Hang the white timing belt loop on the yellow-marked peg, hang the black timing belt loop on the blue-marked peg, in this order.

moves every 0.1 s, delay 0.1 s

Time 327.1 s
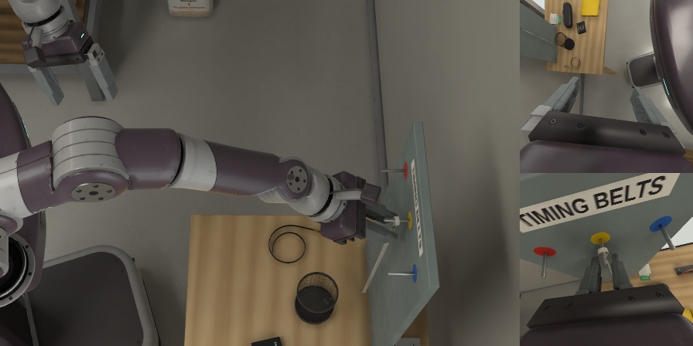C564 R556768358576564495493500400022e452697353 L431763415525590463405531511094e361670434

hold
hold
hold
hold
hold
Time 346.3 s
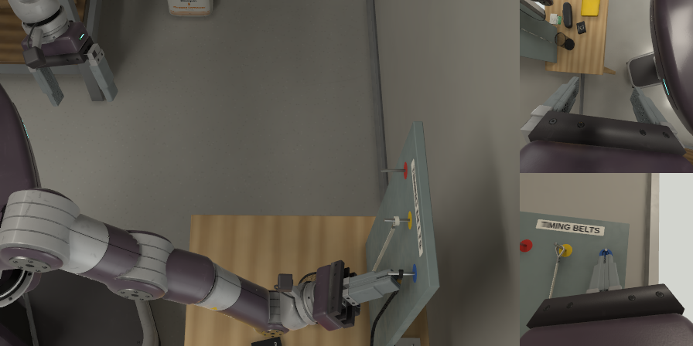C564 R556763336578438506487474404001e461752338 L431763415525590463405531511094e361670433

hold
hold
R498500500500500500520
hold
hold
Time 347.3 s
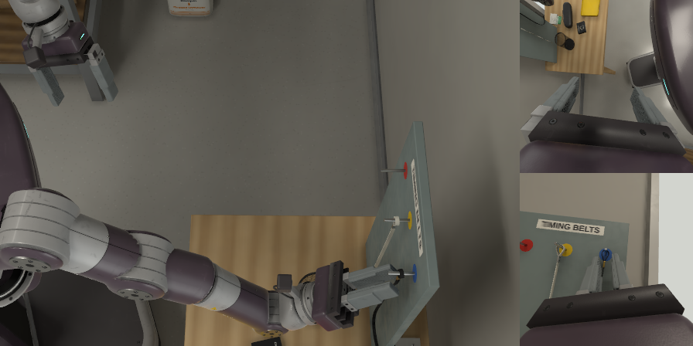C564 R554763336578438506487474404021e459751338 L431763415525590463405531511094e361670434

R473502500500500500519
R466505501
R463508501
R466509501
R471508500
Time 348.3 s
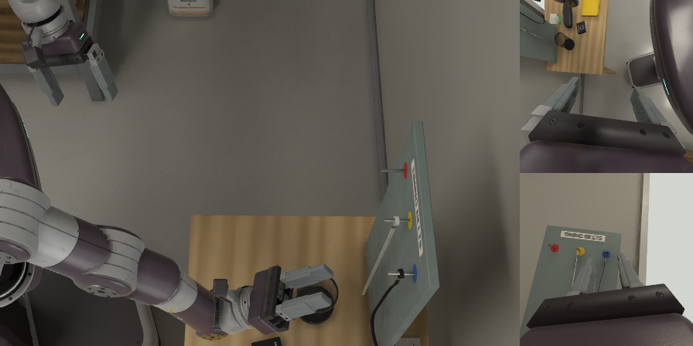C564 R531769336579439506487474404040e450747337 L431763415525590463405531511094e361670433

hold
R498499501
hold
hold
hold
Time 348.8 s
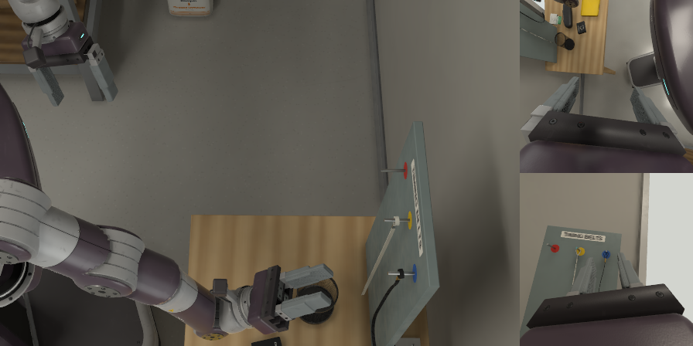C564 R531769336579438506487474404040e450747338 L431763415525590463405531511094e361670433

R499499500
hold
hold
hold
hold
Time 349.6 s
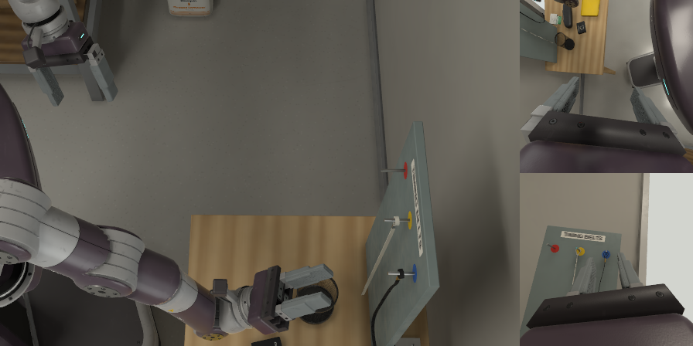C564 R531769336579438506487474404040e450747337 L431763415525590463405531511094e361670433

done
